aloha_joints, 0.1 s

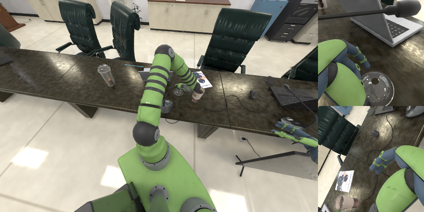R joints 2 16 -2 124 83 32 -35, 581 -94 1124, -1 95 -31, 91 -11 -40, 118, tips 15 -28 141, 23 110 144, 6 110 144. L joints 35 49 22 105 76 -72 8, 613 531 817, 42 25 -87, 51 -86 0, 76, tips 15 22 143, 15 -103 144, 6 -34 81. Torso joints 493. Camera 14 60 1594, 32 46 -83, 83 -56 0
[0.619, 0.854, 0.379, 1.825, 1.328, -1.259, 0.139, 0.64, 0.015, 0.022, 0.143, 0.015, -0.103, 0.144, 0.006, -0.034, 0.081, 0.030, 0.276, -0.039, 2.157, 1.455, 0.559, -0.617, 1.00, 0.015, -0.028, 0.141, 0.023, 0.110, 0.144, 0.006, 0.110, 0.144, 0.493]

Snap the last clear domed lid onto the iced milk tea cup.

[0.625, 0.853, 0.375, 1.825, 1.320, -1.250, 0.136, 0.63, 0.015, 0.020, 0.142, 0.015, -0.101, 0.144, 0.007, -0.034, 0.081, 0.030, 0.276, -0.039, 2.157, 1.454, 0.559, -0.617, 1.00, 0.015, -0.028, 0.141, 0.023, 0.110, 0.144, 0.006, 0.110, 0.144, 0.493]
